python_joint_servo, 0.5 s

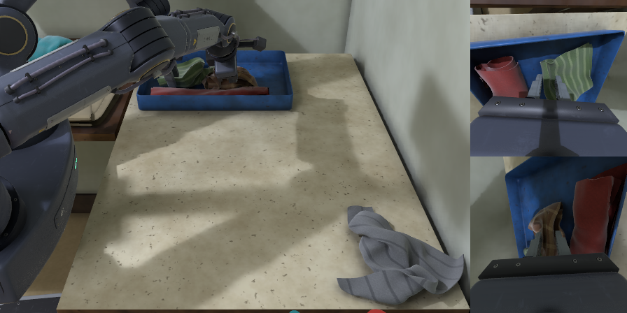R joints -38 93 30 35 -40 35 -116, 518 404 59, 23 60 -76, -3 -78 -63, 28. L joints 26 25 -5 122 -85 25 31, 367 436 36, 16 32 -93, 24 91 35, 26. Torso joints 489. Base. Camera 398 -712 611, 9 80 -59, 99 -11 0
right.servo_j([-0.663, 1.629, 0.530, 0.604, -0.692, 0.613, -2.029])
right.gripper.move(0.028)
left.servo_j([0.452, 0.443, -0.087, 2.135, -1.492, 0.441, 0.541])
left.gripper.move(0.026)
torso.move(0.489)
base.move(0.000, 0.000, 0.000)

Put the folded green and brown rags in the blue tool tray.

right.servo_j([-0.618, 1.440, 0.487, 0.852, -0.699, 0.604, -1.939])
left.servo_j([0.489, 0.322, 0.008, 2.118, -1.143, 0.524, 0.193])
